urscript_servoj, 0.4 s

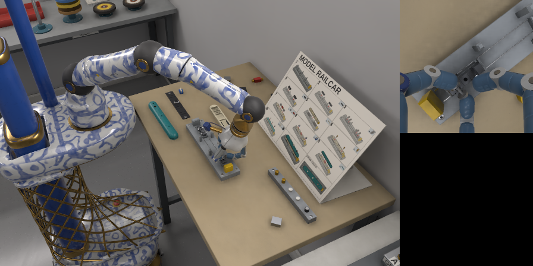R joints 49 57 1 57 3 88 -75, 413 -382 44, -20 32 -93, 90 43 -4, 21, tips 0 -20 132, 14 8 131, -16 10 133. Torso joints 541. Base. Camera 9 -1176 950, 28 69 -67, 91 -41 -3
servoj([0.8628, 0.9966, 0.0152, 0.9890, 0.0505, 1.5389, -1.3010])
rq_move(217)
set_thumb([0.000, -0.020, 0.132])
set_index([0.014, 0.008, 0.131])
set_middle([-0.016, 0.010, 0.133])
set_torso([0.541])
set_base([0.000, 0.000, 0.0000])

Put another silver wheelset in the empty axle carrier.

servoj([0.8666, 0.9974, 0.0168, 0.9993, 0.0522, 1.5237, -1.3054])
rq_move(223)
set_thumb([0.000, -0.018, 0.132])
set_index([0.015, 0.008, 0.131])
set_middle([-0.015, 0.008, 0.131])
